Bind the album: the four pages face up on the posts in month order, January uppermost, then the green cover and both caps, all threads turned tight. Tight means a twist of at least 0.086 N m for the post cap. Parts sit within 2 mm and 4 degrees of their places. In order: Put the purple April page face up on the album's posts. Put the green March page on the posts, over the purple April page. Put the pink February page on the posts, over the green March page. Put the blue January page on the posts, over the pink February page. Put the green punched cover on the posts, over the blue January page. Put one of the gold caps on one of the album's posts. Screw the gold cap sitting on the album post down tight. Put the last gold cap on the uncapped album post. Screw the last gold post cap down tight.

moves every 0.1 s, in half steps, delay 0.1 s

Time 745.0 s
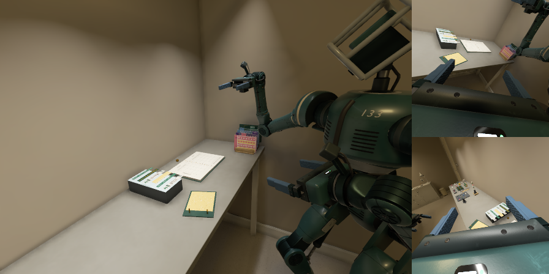C518 R523514476421515441441501580110e584579516 L548563360458524587587484547110e622605300

hold
B500501497
B500503490
B499505481
B499508471
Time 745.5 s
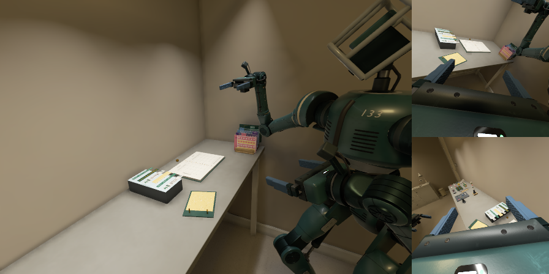C518 R525515478419515443443501582110e588579516 L547563361460524589588484544110e620605299

B499510461
B499512452
B499514445
B499517438
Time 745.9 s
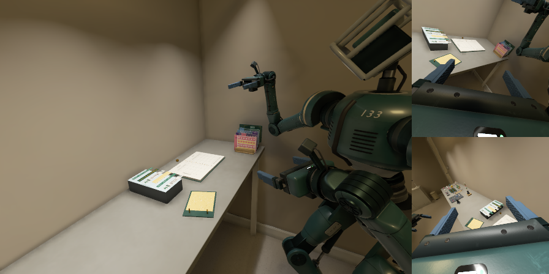C518 R538515488412515455454501589110e605579518 L544563369473524593594484532110e607605298

B499519431
B499520425
B499520422
B499521420
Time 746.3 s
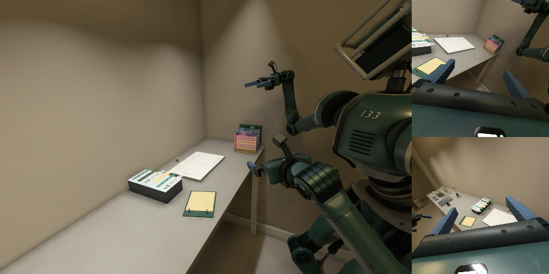C518 R561514500404515475475501597110e633579514 L542563383493524597598484511110e588605299

B499521419
B499522418
B499521420
B499521422
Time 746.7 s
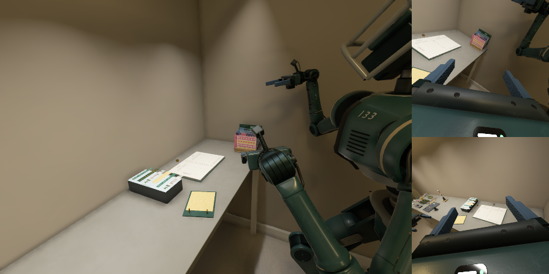C518 R589514507401515499499501600110e662579504 L542563398517524596598484487110e567605306

B499520424
B499519429
B499517435
B499515442
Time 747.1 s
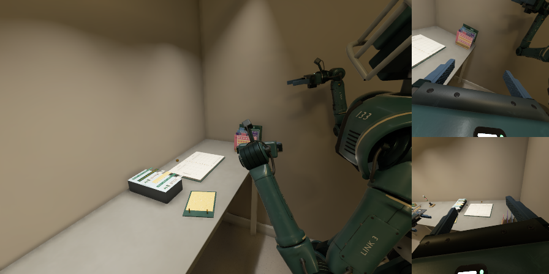C518 R615514507403515520520501598110e686579489 L545563411537524590593484466110e550605316

B499513450
B499511459
B499509467
B500506477
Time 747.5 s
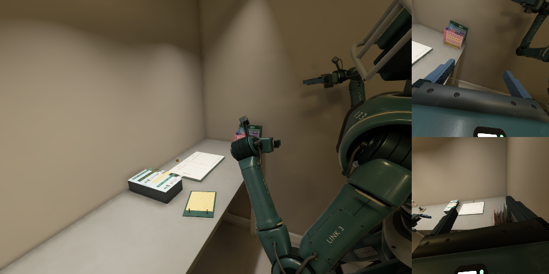C518 R630514505407515532533501595110e698579477 L549563418548524584588484454110e541605324

B500503487
hold
hold
hold
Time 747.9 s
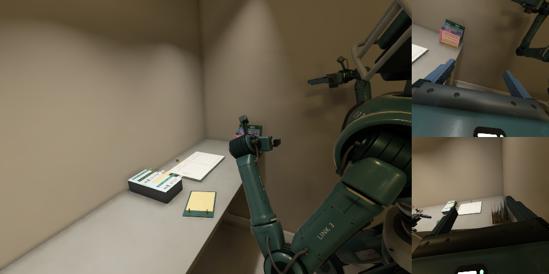C518 R633514505407515534535501594110e700579475 L550563420550524583587484452110e540605325

hold
hold
R492514504500500497460 L513498490499508494500
R484530507498502496460 L530496478500516490500
R474546510498502493460 L549494465501526483500
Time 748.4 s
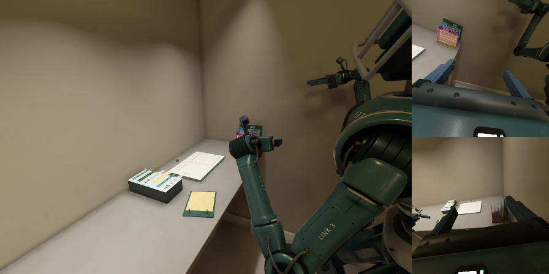C518 R631517505408517535535501594102e700580475 L552563418555522580583481448110e540605325

R469556513496502492460 L564488449502536476500
R465564515496502489460 L575476429505548465500
R465566515496502489460 L576460415510554459500e539526503
R465566515496502489460 L564440402515556453500e544528510
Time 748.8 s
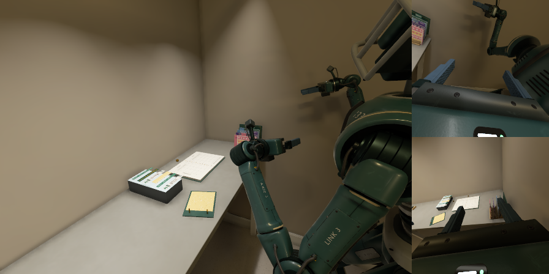C518 R624530509410525535537501593066e699586472 L567558404581503558556467424110e546609323

R465566515495502491460 L546424396519554448500e545526511
R462566515495504491463 L520408395520550444500e543522514
R463564514496504489500 L497400402518544443500
R465566515496502489500 L475394413516538439500
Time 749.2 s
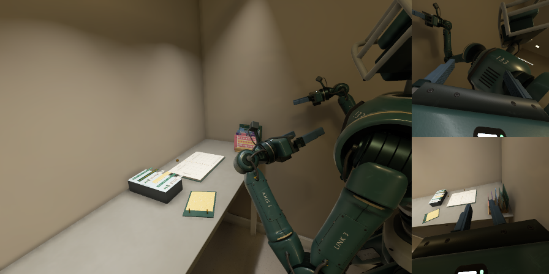C518 R616544512413533536539502592030e698589469 L573539382589462525511465407110e555614326

R465566515496502489500 L457390426510532436500
R463566517496502489500 L437388447502528434500
R463566517496504489500 L423388468492526434500
R465566515496504489500 L415392500479524434500
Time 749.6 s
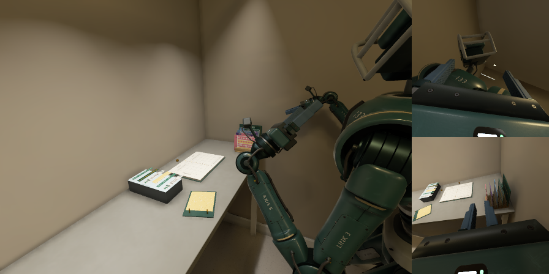C518 R608559516416541537541501591020e697591468 L561516371565425508476470408110e558615331

R465566515496502489500 L414398530466522434500
R465564515495502491500 L422416568455516438500
R465564515495502491500 L431436598447508444500
R465564515496502489500 L444464620440500454500
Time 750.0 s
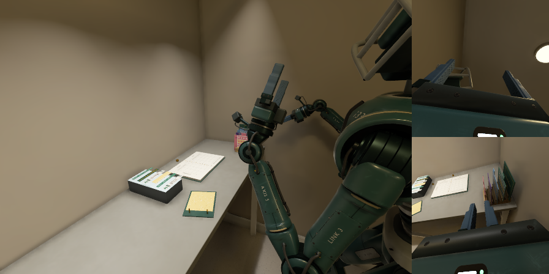C518 R600573519420548537543502590020e694593468 L544498383529409528451461422110e548611331

R465564515496504489500 L459490634436492461500
R465564515496504489500e469516500 L470520635436480471500
R465566515496502489500 L477546633434472480500
R465564515496502489500 L482570621435464491500
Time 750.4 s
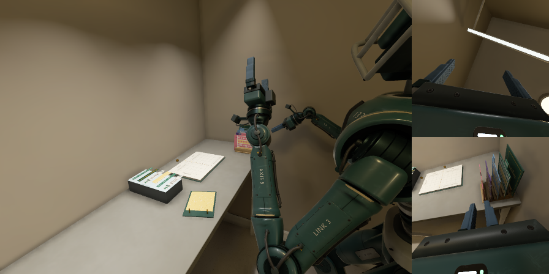C518 R592587523426556536544501590020e688595469 L537501411504427568448440439110e531596322

R465564515498502490500 L484588608436456500500
R465564515498502490500 L484608593436450512500
R465562515496504492500 L482620573437448524500
R465554515496502492500 L484620549442452533500
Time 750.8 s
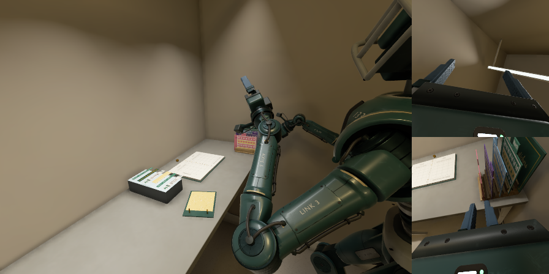C518 R584601526430562536546500589020e680598469 L534523431480463591472414458110e519580321

R469544516 L489610530450460537460
R469536516500502497500 L497596513457466534460
R470532515 L507580503466474529460
R478522511 L523556493481486518460
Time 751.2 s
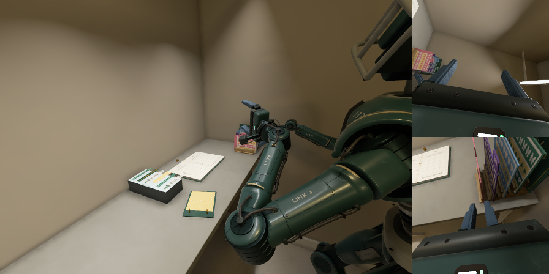C518 R577609530433564536547500588020e673599469 L533543434462485591502401485092e518578324

R487514507 L537536489491494508460
R495506503 L530516491497498503460
R499502502 L513504497500500500460
L502500501500500500465
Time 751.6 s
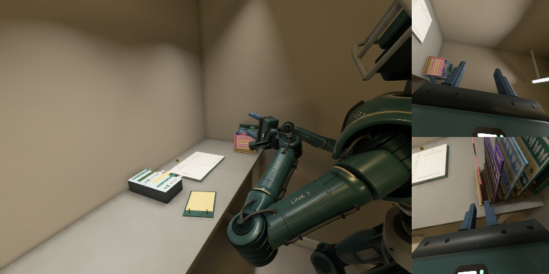C518 R576611531433564536547500588020e672599469 L539548432460487591507401489056e519582325

L500500500
L500500500
hold
R499500502
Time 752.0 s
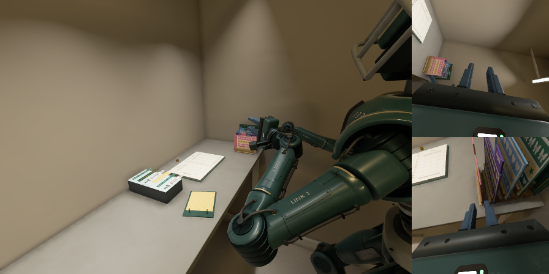C518 R576611531432564536547500588020e672599469 L539548432460487591507401489030e519582326

R494508511499500502500
R486516520
R481520521500502503500
R479520514
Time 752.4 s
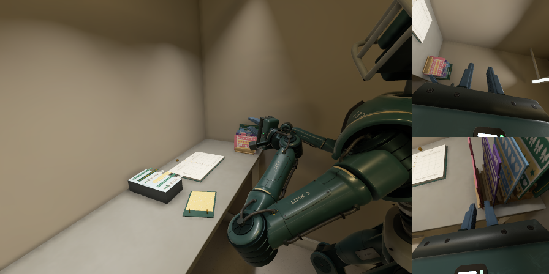C518 R573614534432563536548501588020e668599470 L539548432460487591507401489030e519582326

R478520511
R477518512
R480520512
R481518511
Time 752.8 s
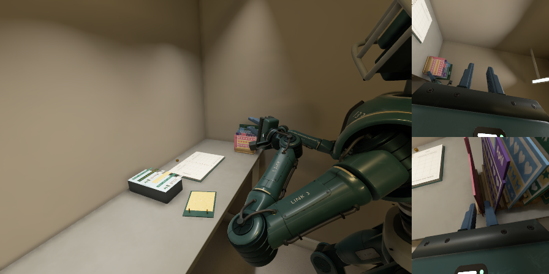C518 R568618537432563537548501588020e664599470 L539548432460487591507401489030e519582326

R488512506
hold
hold
R500498500500500500481
hold
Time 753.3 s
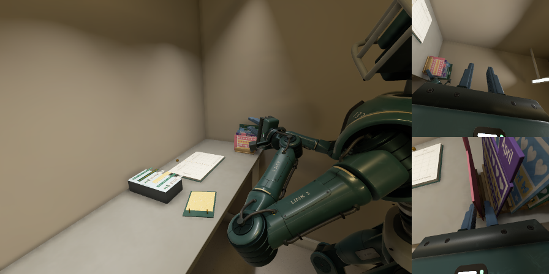C518 R567619537432563537548501588020e662599470 L539548432460487591507401489030e519582326

hold
hold
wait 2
R498500499
R495500496500504500500
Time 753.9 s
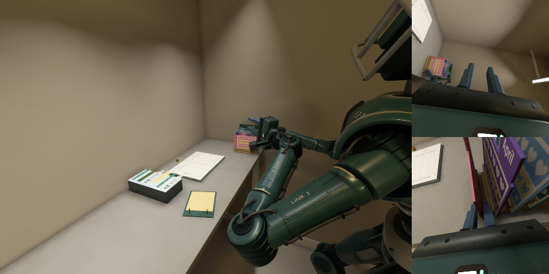C518 R567619537432563537548501588014e662599470 L539548432460487591507401489030e519582326

R492498494500508500500
R491498492500510500500
R491498495500508500500
R492498494500508500500
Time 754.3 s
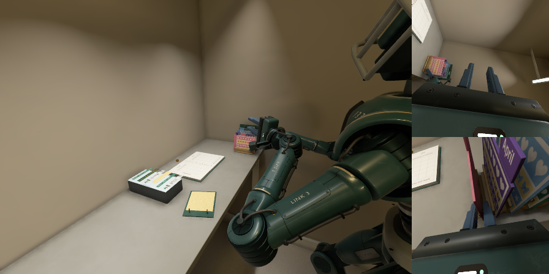C518 R565619536434563541553501585014e660600469 L539548432460487591507401489030e519582326

R492498494500508500500
R491498492500508500500
R491498495500508500500
R491498495499508502500
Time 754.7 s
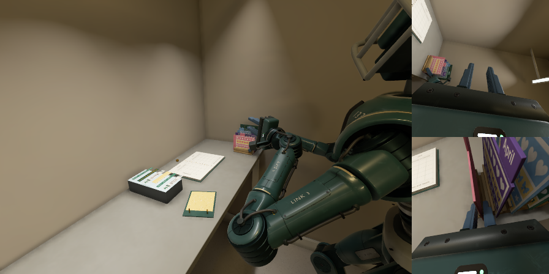C518 R563620535437563545558500581014e658601467 L539548432460487591507401489030e519582326

R492498494499508502500
R491498492500508500500
R492498494500508500500
R491498495500508500500
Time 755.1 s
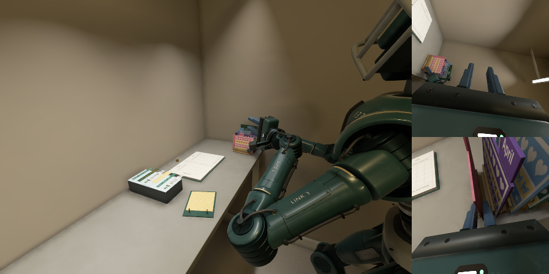C518 R561620534440563549563501577014e655602465 L539548432460487591507401489030e519582326

R491498495500508500500
R491498495500508500500
R492498494500508500500e491500498
R491498495500508500500e498492509
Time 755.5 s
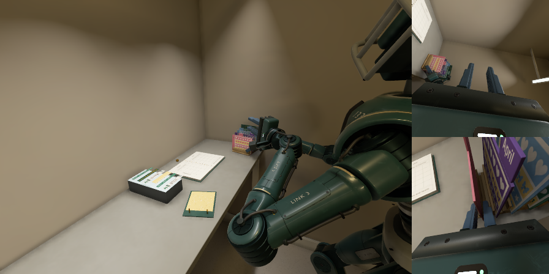C518 R559620533443563552568501574014e652602464 L539548432460487591507401489030e519582326

R489496494500508500500e505482522
R491498495500508500500e512474533
R491498495500508500500e512470536
R491498495500508500500e509470533
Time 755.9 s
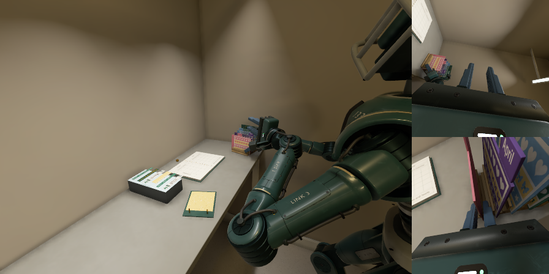C518 R557619532446563556573501569014e654598470 L539548432460487591507401489030e519582326

R491498495500508500500e505470529
R493498497500508500500e501468527
R493498497499508502500e498470524
R497500497500506500500e499480517
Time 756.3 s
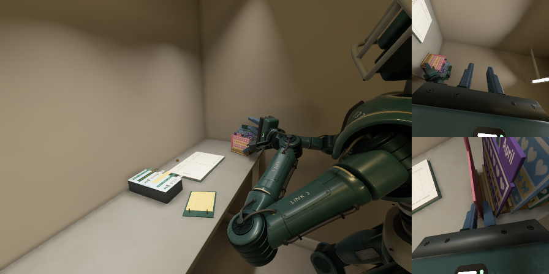C518 R555619532449563559576501565014e654591476 L539548432460487591507401489030e519582326

hold
hold
R500498500498502499510
R500498500498502499506
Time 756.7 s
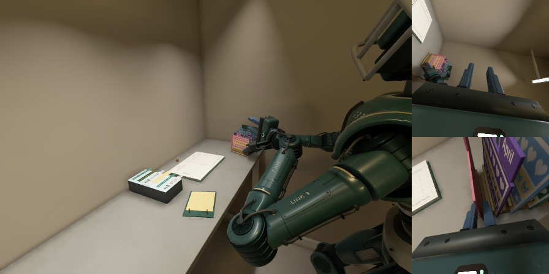C518 R555619532450563559577501564016e654590477 L539548432460487591507401489030e519582326

hold
hold
R501500498
R508492491
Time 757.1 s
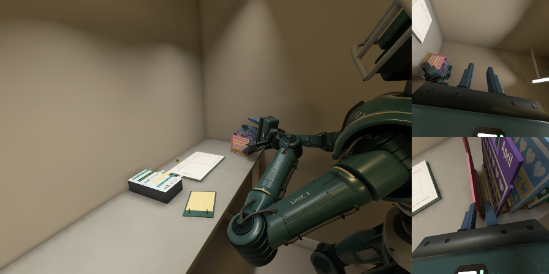C518 R555619532451564559577501564020e654590477 L539548432460487591507401489030e519582326

R519478479
R527468470
R529464467500500500494
R529458474497500500500
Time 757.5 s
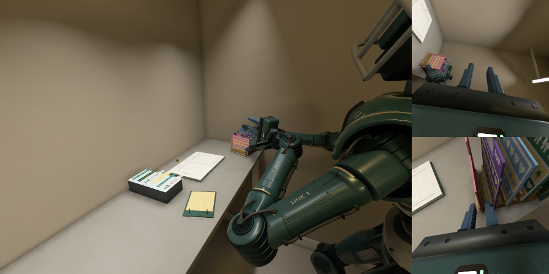C518 R560613526450564559577501564019e660590478 L539548432460487591507401489030e519582326

R528450484494500498500
R528444500491500495500
R526438513488500496500
R524436522485500496500
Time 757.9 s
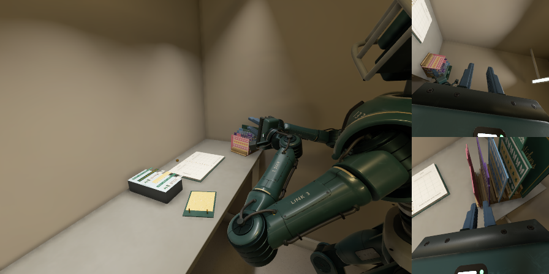C518 R566601525452568555577503564014e663585481 L539548432460487591507401489030e519582326

R521438522485500496500
R517452517488500496500
R511468512493500497500
R506486505
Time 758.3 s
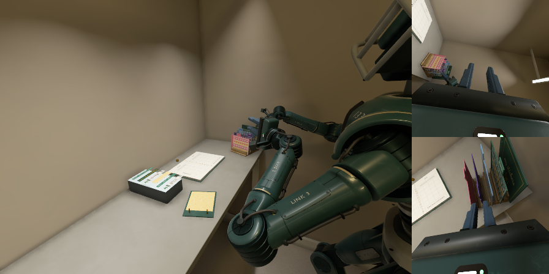C518 R569591528453574549577507564014e662579485 L539548432460487591507401489030e519582326

hold
hold
hold
R490514510498498499500
R481526518
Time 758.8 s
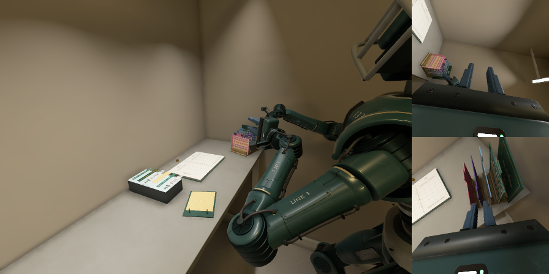C518 R569591529454574548577507564014e662579485 L539548432460487591507401489030e519582326

R476532520500498500500
R479532519
R481530518
R483526515
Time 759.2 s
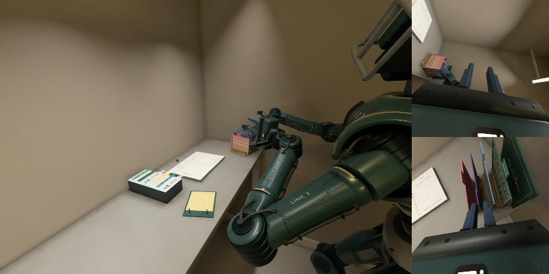C518 R564598533453575547576507564014e658580484 L539548432460487591507401489030e519582326

R490514510
R497504503
hold
R500500500500500500486
hold
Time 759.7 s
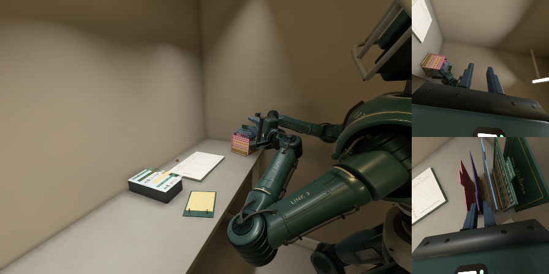C518 R563600535453574548576507564014e656580483 L539548432460487591507401489030e519582326

R500500500
hold
hold
hold
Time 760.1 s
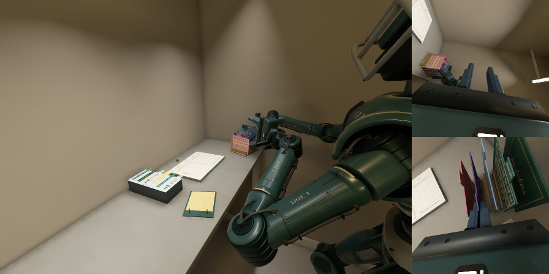C518 R563600535453574548576507564002e656580483 L539548432460487591507401489030e519582326

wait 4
R502478501 L500502503
R503454503 L502504504
R505428504 L502504507
R505416504 L502504507
R505402507 L502506510
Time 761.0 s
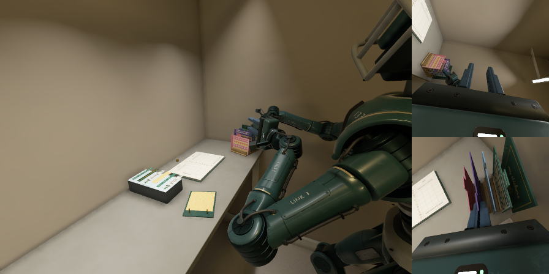C518 R564589535453574547576507564002e655575486 L539549433460487591507401489030e520583327

R505396507 L502506510
R506396505 L504506511
R504396501499500502500 L503506513
R493406487491494505500 L504508514
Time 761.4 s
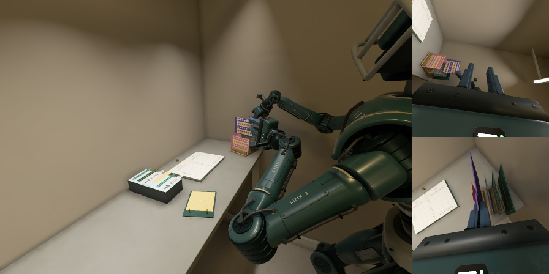C518 R565567536453575547576507565002e651564489 L540550436460487591507401489030e521584329

R480422468481488508500 L503510515
R463456441469482513500 L502510517
R447484419458474520500 L499508517
R440500405453470523500 L497504516
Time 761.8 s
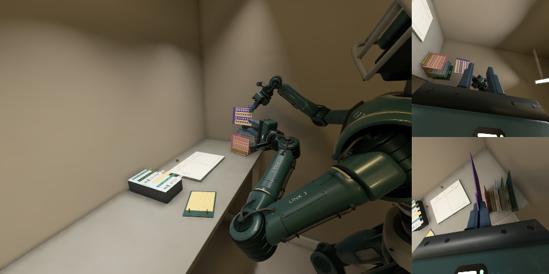C518 R559554527443577528567525570002e644559489 L540552439460487591507401489030e522586332

R440502403450470524500 L494502513
R440500400447470524500e455528476 L493502512
R440496400447468524500e451530471 L493502512
R441496401450468524500e451530468 L492500509
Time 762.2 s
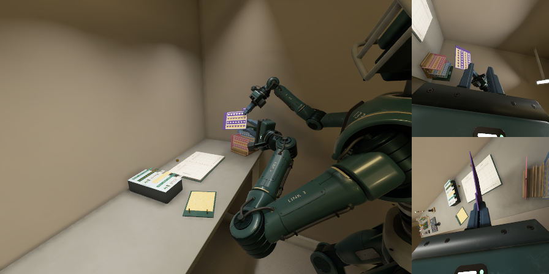C518 R546553506428568485544561566002e635565484 L539553442460487591507401489030e522586334

R443494402450468524500 L494500508
R444492404450470524500 L493500505
R446490405450470524500 L493500505
R449490410451470522500 L495500503
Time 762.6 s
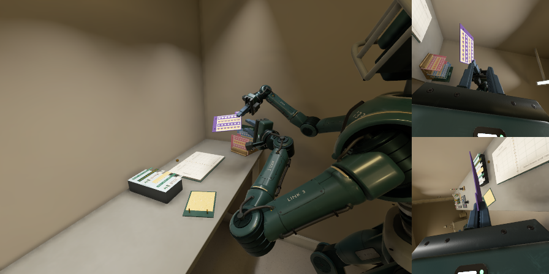C518 R534552485426542447517587545002e625571476 L537553444460487591507401489030e522586334

R454490417455472520500 L497500503
R463492431463478517500 L497500503
R472492449472484513500
R482494468482490509500 L497498500
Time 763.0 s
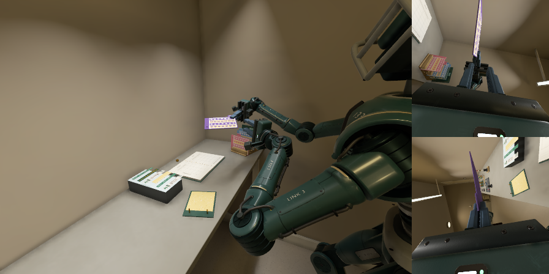C518 R525550469435512425497598518002e616573468 L537553444460487591507401489030e522586335

R491498482491494505500 L497498500
R497500495
hold
R500498500500500500500
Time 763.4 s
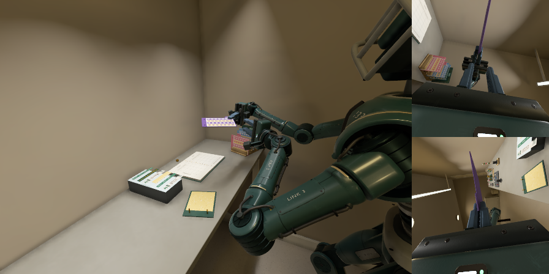C518 R523549466437505422493599511002e615573466 L536552444460487591507401489030e521586335

hold
L497500503
L478504511501502498500
L459506519
L451506525501502498500
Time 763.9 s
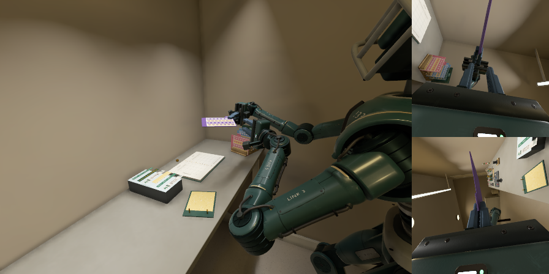C518 R523549466437505422493599511002e615573466 L533553446461487591506401488030e521585333

L456500529
L460498530
L469496526
L480498515
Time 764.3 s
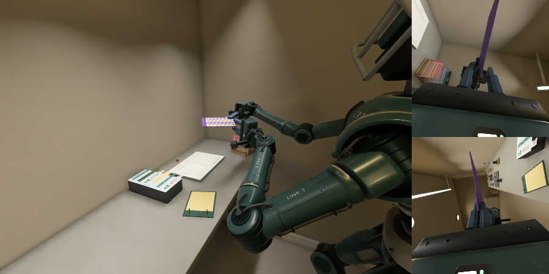C518 R523549466437505422493599511002e615573466 L524553452462487591506401488030e520583335

hold
L500500500
L501500498500500500470
hold
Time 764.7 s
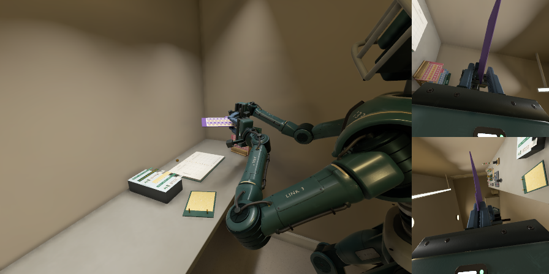C518 R523549466437505422493599511002e615573466 L522553453462486591506401488030e520583336

L500500500
hold
hold
hold
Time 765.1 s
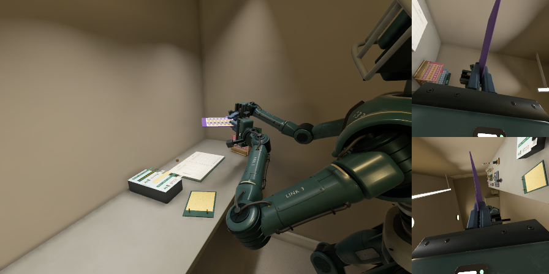C518 R523549466437505422494599512002e615573466 L522553453462486591506401488003e520583336

hold
hold
R500500500500500500520
hold
hold
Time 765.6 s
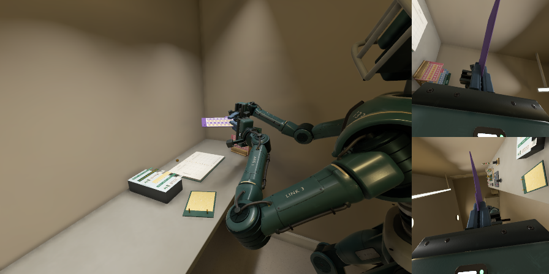C518 R523549466437505422494599512012e615573466 L522553453462487591506401488002e520583336

hold
hold
hold
R510500510
R526498531e508498509
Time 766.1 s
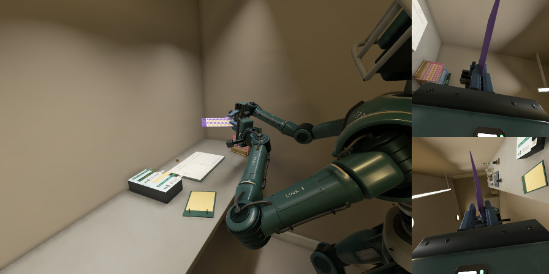C518 R523549466437505422494599512022e615573467 L522553453462487591506401488002e520583336

R541502554504502498492 L499506492501496498500
R554510567513508493500 L496514479501488496500
R560518572526516487500 L484528472502476494500e515526494
R561528570538522482500 L469540472503464493500
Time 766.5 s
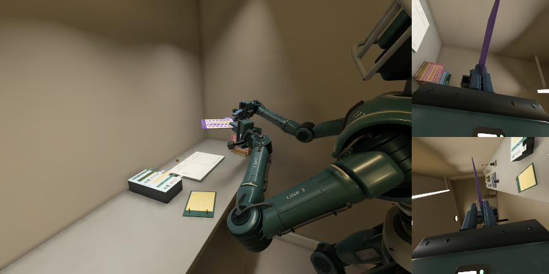C518 R533550477434512426497598519014e622573473 L522555450456487589504401488002e522586335

R563536572546528478500 L454552471504452488500
R565538576549530478500 L448558468505444484500
R571538581552532477500e572506532 L445564466505440484500
R571536581552530477500e568502527 L446566464507440485500
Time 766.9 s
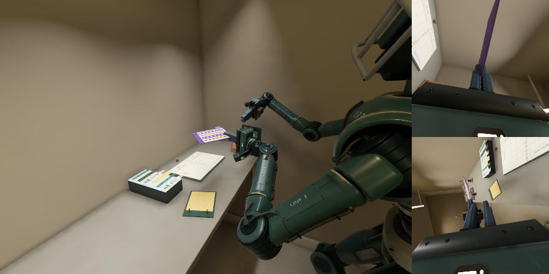C518 R547558493426545451520585548014e638575481 L512566444427490567500401485002e531597341

R571536581550530476500e570498525 L448566463507438485500
R573534582551530475500e571496524 L449568461505438484500
R574532583550530476500e570496518 L451566463505440484500
R575530582550530476500e567496513 L452568461505440484500
